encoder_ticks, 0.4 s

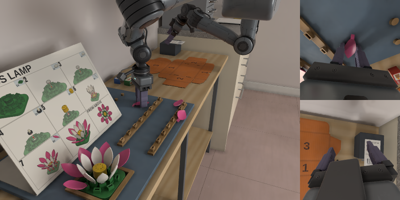R joints -5 3 -1 123 29 -79 -51, 494 -309 133, 60 -11 -79, 27 -90 33, 94. L joints 65 67 -100 119 -65 -24 10, 317 324 24, 0 0 -100, 80 -61 0, 32. Torso joints 437. Base. Camera -158 1121 512, 43 -78 -46, -88 -48 0
1993,2080,2035,3446,2380,1144,1471,94,2793,2814,905,3406,1313,1776,2164,32,437,0,0,2048

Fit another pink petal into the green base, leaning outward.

1993,2080,2035,3445,2380,1143,1471,94,2801,2820,910,3417,1299,1781,2172,28,436,0,0,2048
